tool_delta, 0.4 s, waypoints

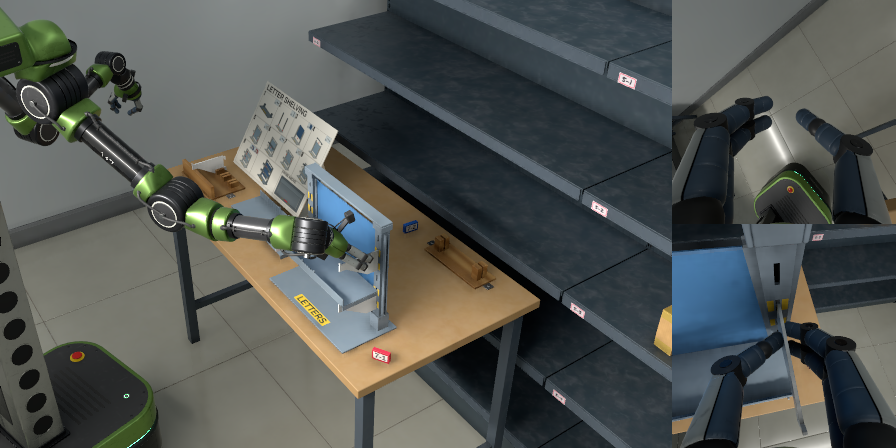R 62 1178 1555, 69 67 27, 45 -11 -88, 0, tips 0 -7 145, 12 7 146, -12 7 146. L -736 1281 2552, -33 84 43, 93 37 -1, 25, tips 0 22 146, 12 -20 146, -12 -20 146. Base. Camera 1421, 0 57 82, 100 0 0

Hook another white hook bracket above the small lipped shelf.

R493500501500501500500t500524487i500476487m500476487 L500501500500500500501t500500500i500499500m500500500 B500500500
